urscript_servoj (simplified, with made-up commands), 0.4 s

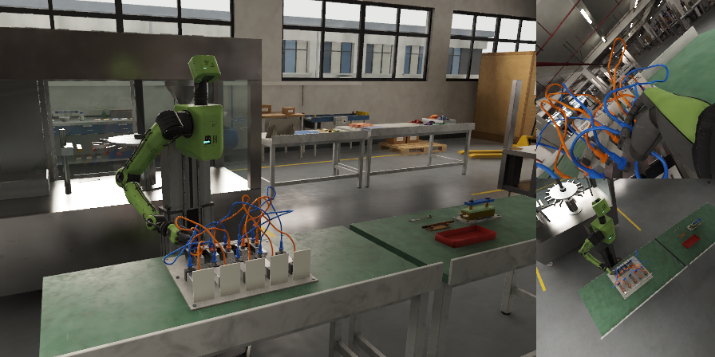R joints -42 22 106 19 98, 323 -195 969, 63 75 -20, 77 -64 2, 0, tips 18 36 106, 19 56 108, 7 45 63, -10 44 55. Torso joints 858. Base. Camera 1766 -1035 1629, -74 62 -24, 64 77 1
servoj([-0.7360, 0.3799, 1.8481, 0.3374, 1.7129])
rq_move(255)
set_thumb([0.018, 0.036, 0.106])
set_index([0.019, 0.056, 0.108])
set_middle([0.007, 0.045, 0.063])
set_ring([-0.010, 0.044, 0.055])
set_torso([0.858])
set_base([0.000, 0.000, 0.0000])

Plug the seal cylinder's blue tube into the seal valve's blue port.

servoj([-0.7289, 0.3589, 1.8499, 0.3150, 1.7185])
rq_move(253)
set_thumb([0.020, 0.050, 0.098])
set_index([0.022, 0.042, 0.099])
set_base([0.000, 0.000, 0.0001])
